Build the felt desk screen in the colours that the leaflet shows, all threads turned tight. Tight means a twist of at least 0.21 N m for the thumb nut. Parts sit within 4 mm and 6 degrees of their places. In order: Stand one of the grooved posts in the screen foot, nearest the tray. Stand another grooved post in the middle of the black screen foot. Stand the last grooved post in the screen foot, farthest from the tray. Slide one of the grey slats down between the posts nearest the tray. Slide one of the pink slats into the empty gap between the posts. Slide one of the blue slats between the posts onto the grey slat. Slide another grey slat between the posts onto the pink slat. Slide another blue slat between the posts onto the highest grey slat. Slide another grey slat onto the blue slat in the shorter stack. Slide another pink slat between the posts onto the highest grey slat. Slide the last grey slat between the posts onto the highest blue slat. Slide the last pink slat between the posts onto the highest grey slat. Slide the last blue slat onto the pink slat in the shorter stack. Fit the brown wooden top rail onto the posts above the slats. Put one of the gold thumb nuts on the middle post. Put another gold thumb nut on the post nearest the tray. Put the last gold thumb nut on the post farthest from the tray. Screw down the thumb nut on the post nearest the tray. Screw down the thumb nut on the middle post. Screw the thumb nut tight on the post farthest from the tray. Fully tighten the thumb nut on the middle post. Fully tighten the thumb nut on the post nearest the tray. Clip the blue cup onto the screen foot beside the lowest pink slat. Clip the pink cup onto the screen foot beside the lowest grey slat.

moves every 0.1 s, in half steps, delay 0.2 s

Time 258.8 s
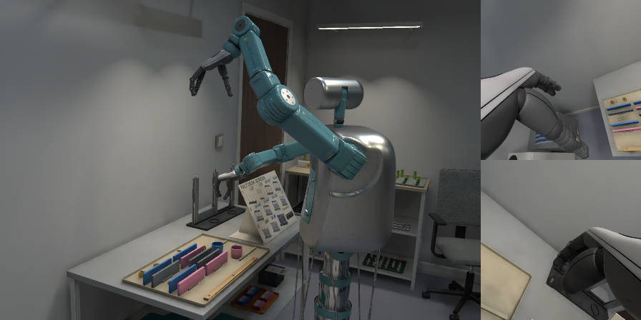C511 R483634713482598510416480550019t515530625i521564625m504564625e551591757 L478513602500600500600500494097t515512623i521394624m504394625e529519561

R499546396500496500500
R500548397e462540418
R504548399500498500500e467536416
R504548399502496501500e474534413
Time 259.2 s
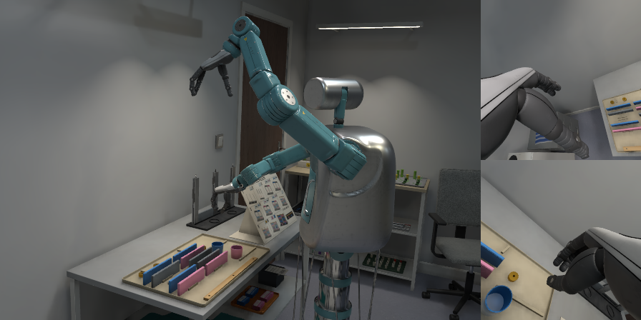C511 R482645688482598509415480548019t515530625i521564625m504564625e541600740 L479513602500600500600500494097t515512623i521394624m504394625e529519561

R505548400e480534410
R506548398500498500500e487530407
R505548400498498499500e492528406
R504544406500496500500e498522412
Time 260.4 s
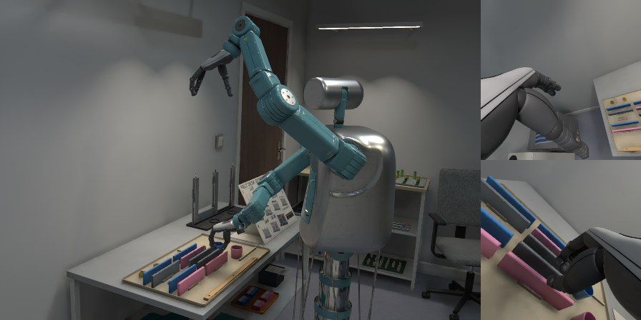C511 R484666649482598510413479545019t515530625i521564625m504564625e537612702 L478513602500600500600500494097t515512623i521394624m504394625e529519561

R500514500
R498526499499498502500
R498532499
R500534500
R500532500
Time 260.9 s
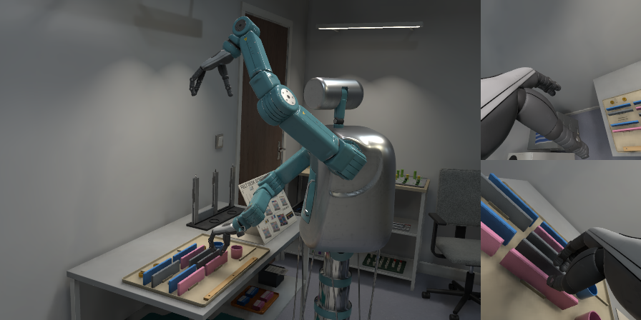C511 R484671649481598509413479544019t515530625i521564625m504564625e539614701 L478513602500600500600500494097t515512623i521394624m504394625e529519561

R500526500
R500514500
hold
R500500500
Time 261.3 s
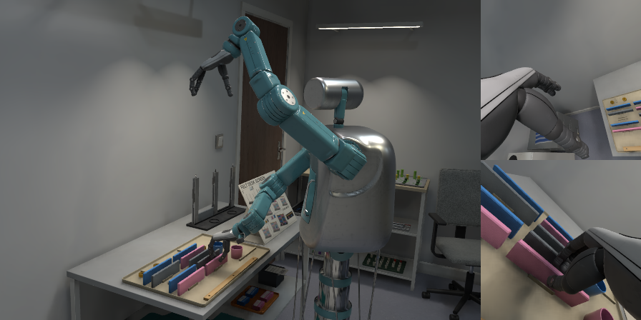C511 R484676649481598509413479544019t515530625i521564625m504564625e540615700 L478513602500600500600500494097t515512623i521394624m504394625e529519561

hold
Rt500507500i501496500m500496500
Rt502515496i501492498m500492497
Rt502515496i501492498
Rt503515494i500492497m500492496
Rt502516494i499492497m500492496
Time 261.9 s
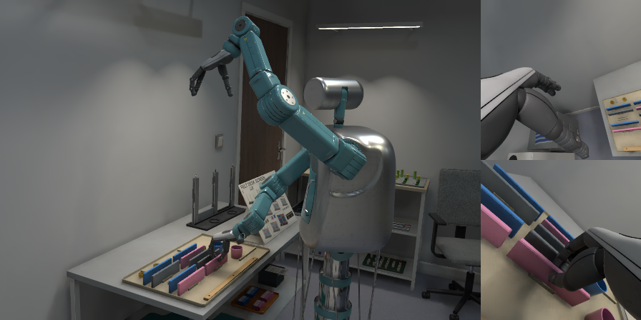C511 R484676649481598509413479544006t516538623i522559624m504559624e540615700 L478513602500600500600500494097t515512623i521394624m504394625e529519561

R500500500t502516493
hold
hold
Rt501515494
hold
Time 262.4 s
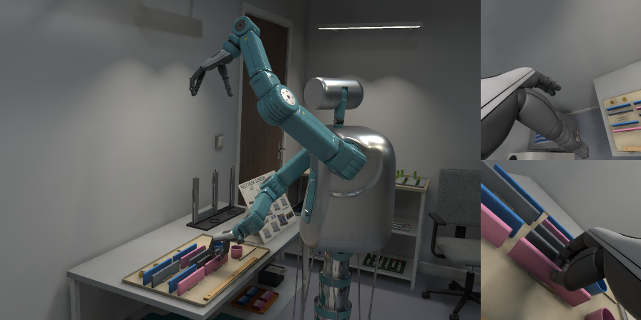C511 R484676649481598509413479544004t516539623i522559624m504558623e540615700 L478513602500600500600500494097t515512623i521394624m504394625e529519561

hold
R500486500
R500470500
R500444500e483480513
R500424500e476472516
R500414500e476472516
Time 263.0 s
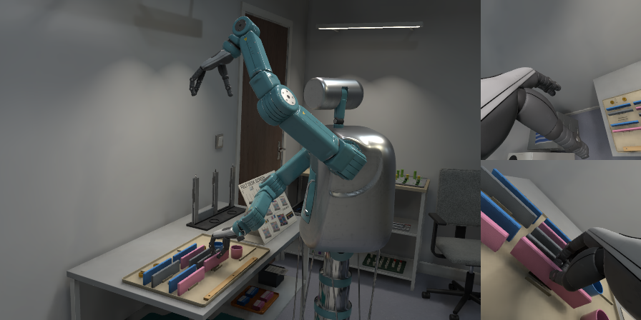C511 R484670649481598509413479544004t516539623i521559624m504557623e539614702 L478513602500600500600500494097t515512623i521394624m504394625e529519561

R500416500e479474511
R500436500e484480507
R500458500e489486503
R500480500
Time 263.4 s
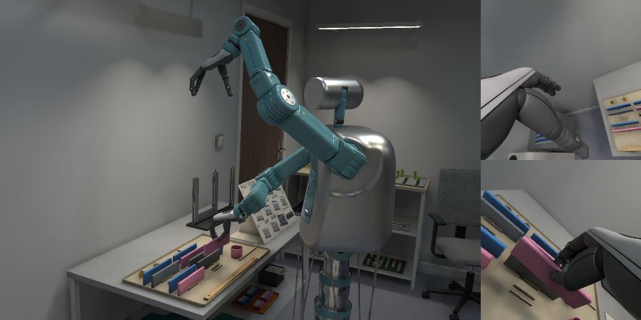C511 R484652649481598509413479544004t516539623i521559624m504557623e534608704 L478513602500600500600500494097t515512623i521394624m504394625e529519561

hold
hold
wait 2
B498497504
R500500500 B493489515
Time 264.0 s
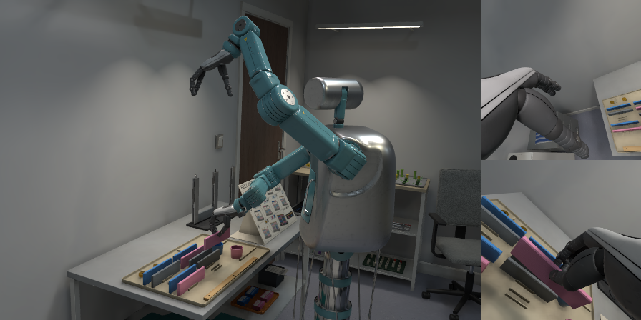C511 R484651649481598509413479544004t517539623i521559624m504557623e534607704 L478513602500600500600500494097t515512623i521394624m504394625e529519561

B486478531
B479467545
B474459557
B471453564
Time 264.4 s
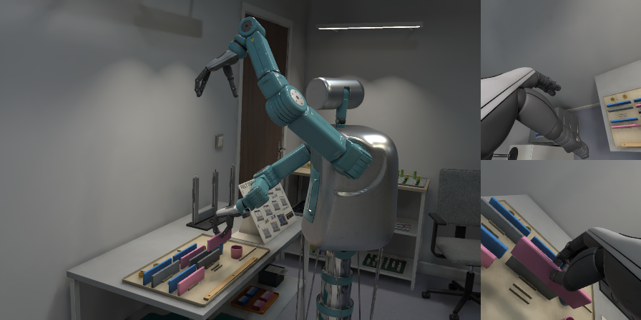C511 R489651647480598508409479536004t517539623i521559624m504557623e534607707 L488513599501600500600499503097t515512623i521394624m504394625e542519563

B470451568
B471452567
B473456561
B477462552
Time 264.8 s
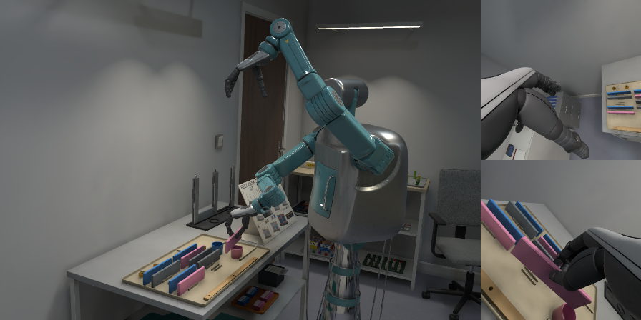C511 R504651646479598503404479517004t517539623i521559624m504557623e536607713 L513513599500600500597500523097t515512623i521394624m504394625e572519574

B483471539
B489483524
B496494509
hold
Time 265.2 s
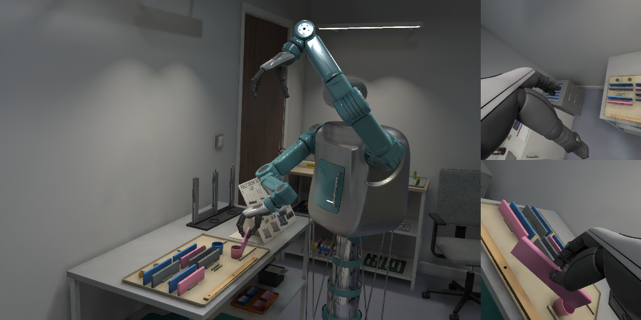C511 R513650647479598500402479505004t517539623i521559624m504557623e536607717 L527513602500600500594500535097t515512623i521394624m504394625e589519584

hold
hold
hold
hold
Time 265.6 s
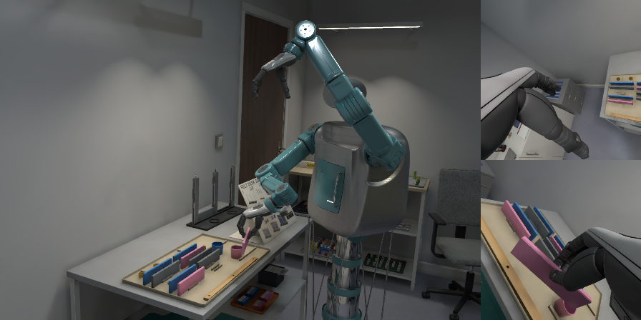C511 R513651646479598500402479505004t517539623i521559624m504557623e536607717 L527513601500600500594500535097t515512623i521394624m504394625e589519584

hold
hold
hold
R499498503
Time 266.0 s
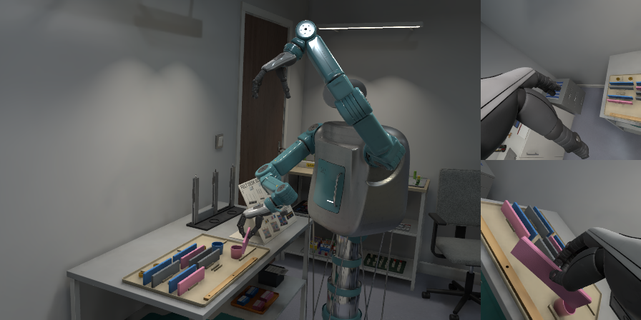C511 R513651646479598501402479505004t517539623i521559624m504557623e536607717 L527513601500600500594500535097t515512623i521394624m504394625e589519584

R495496513
R489492530
R480486555500502500500
R473478577502504499500
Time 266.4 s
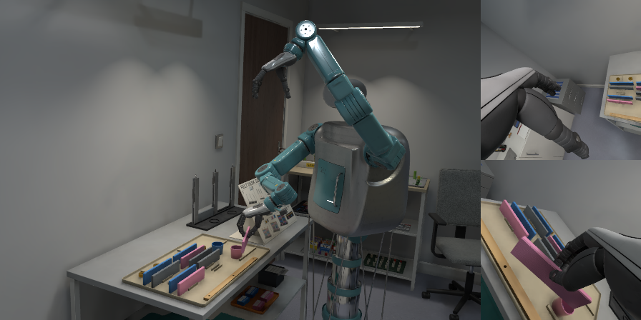C511 R511649651479598500402479505004t517539623i521559624m504557623e534607720 L527513601500600500594500535097t515512623i521394624m504394625e589519584

R466474591e474482586
R463470598502504499500e475476595
R462470604e481474600
R462470604500504500500e490472602
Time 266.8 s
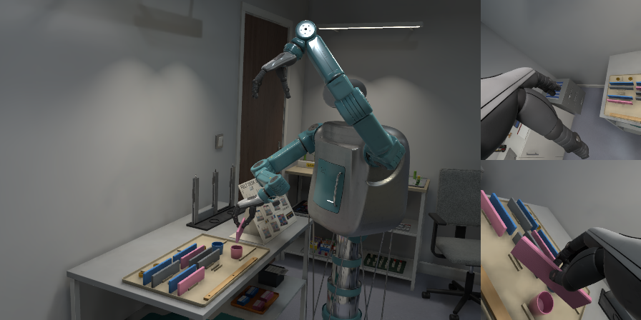C511 R505644668479598502402479507004t517539623i521559624m504557623e530604738 L527513601500600500594500535097t515512623i521394624m504394625e589519584

R462470604503504501500e499468600
R462468604503504501500e505464599
R465470604502504499500e512460599
R468470605502504499500e519456598
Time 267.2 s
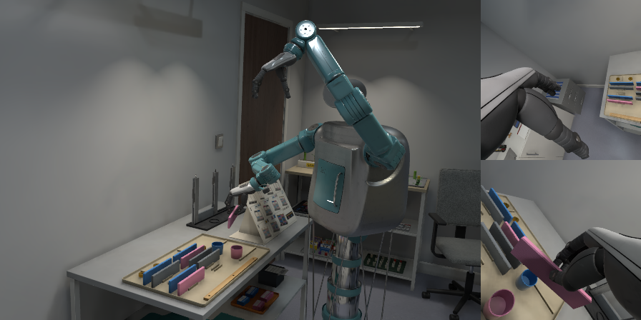C511 R497638690479598503403479509004t517539623i521559624m504557623e529597760 L527513601500600500594500535097t515512623i521394624m504394625e589519584

R470468605502506499500e527454593
R476468606502508499500e535452590
R480468606503508501500e540448587
R483468606503508501500
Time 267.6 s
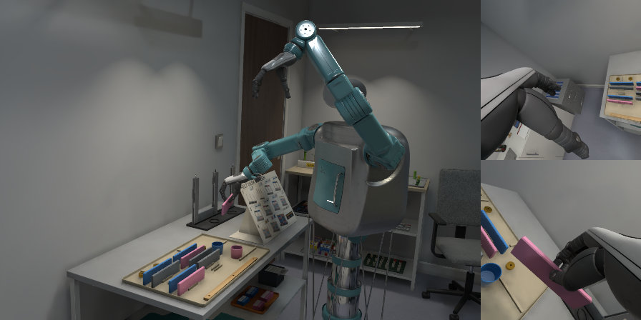C511 R491631713480598504403480513004t517539623i521559624m504557623e534588780 L527513601500600500594500535097t515512623i521394624m504394625e589519584

R487466608503508498500
R491464608503508498500
R494466608504510499500
R497468609503510501500
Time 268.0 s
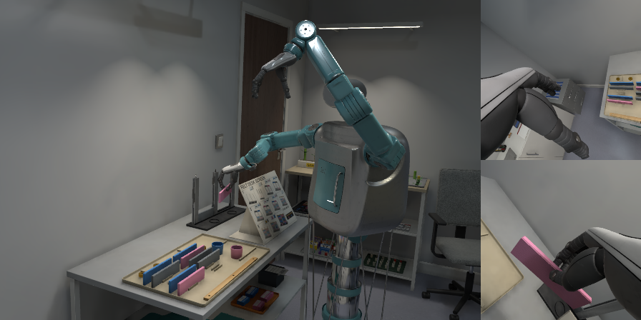C511 R488624736481598508404480518004t517539623i521559624m504557623e546576797 L527513601500600500594500535097t515512623i521394624m504394625e589519584

R497468609502510499500
R497468609503510498500
R495470610503510498500
R496474612503510501500
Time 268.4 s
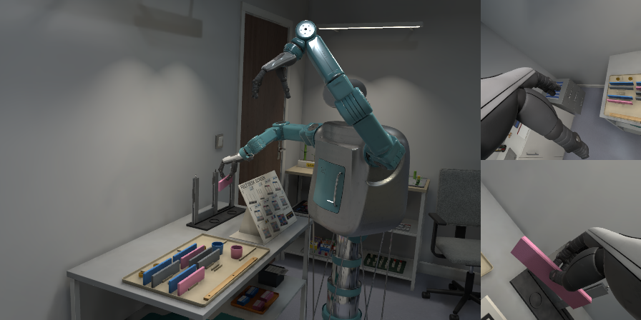C511 R487617759482598511405480525004t517539623i521559624m504557623e561562808 L527513601500600500594500535097t515512623i521394624m504394625e589519584

R496476612503508501500e570454520
R496480612502508499500e560466513
R494480611502508499500
R492482612503508501500
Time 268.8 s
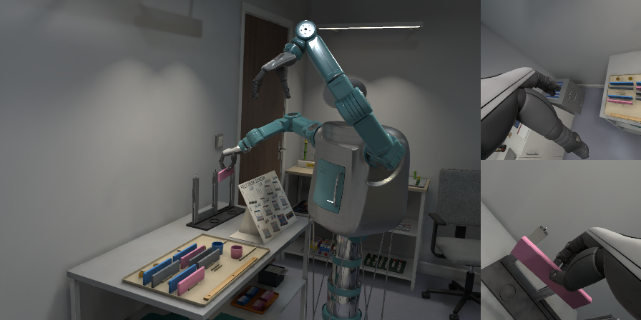C511 R487612783484598513407480530004t517539623i521559624m504557623e575553812 L527513601500600500594500535097t515512623i521394624m504394625e589519584

R492484612503508501500
R493484614502508499500
R493486614502506499500
R493486609503506501500
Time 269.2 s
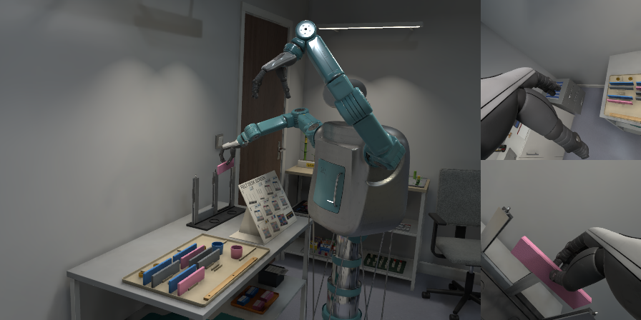C511 R485608807485598516409480535004t517539623i521559624m504557623e583547813 L527513601500600500594500535097t515512623i521394624m504394625e589519584

R493488599503506501500
R493494585503506501500
R488508557
R486518529502502499500
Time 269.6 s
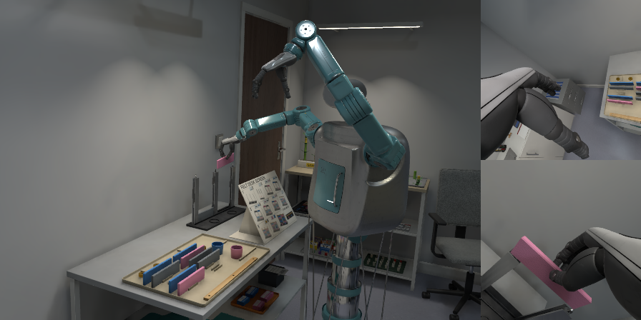C511 R483606831486597518410480539004t517539623i521559624m504557623e583546812 L527513601500600500594500535097t515512623i521394624m504394625e589519584

R491514511
hold
hold
R502500499
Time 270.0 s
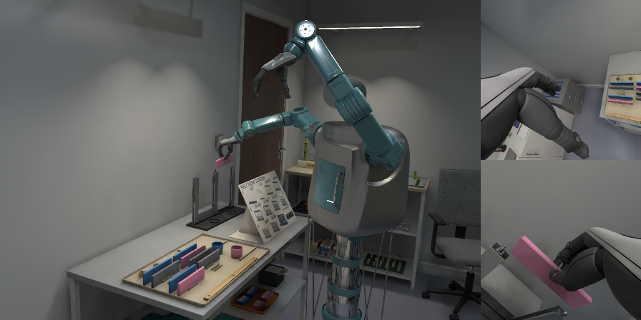C511 R482608833487597518410480540004t517539623i521559624m504557623e581547812 L527513601500600500594500535097t515512623i521394624m504394625e589519584

hold
R500506500497500499500
R502512499494498499500
R503518501493498500500
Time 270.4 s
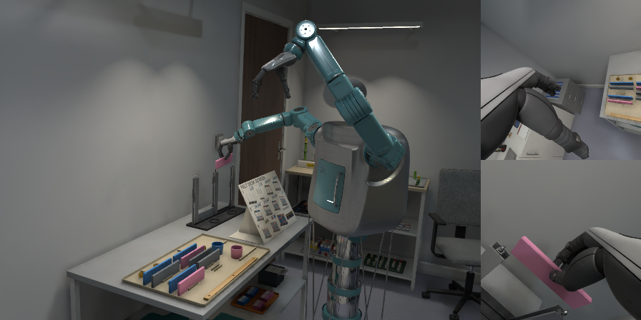C511 R482609833487598518410481540004t517539623i521559624m504557623e581547812 L527513601500600500594500535097t515512623i521394624m504394625e589519584

R503520501493498500500
R503524501494498499500
R500524500
R498516497
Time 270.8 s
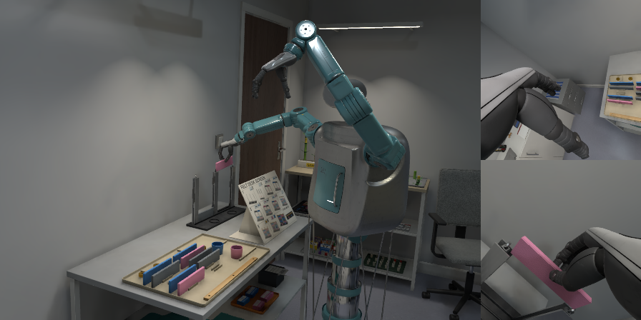C511 R483613833487598513410483539004t517539623i521559624m504557623e580548812 L527513601500600500594500535097t515512623i521394624m504394625e589519584

R497508495
R498506497498500501500
R499506498497500502500
R501506502493500505500
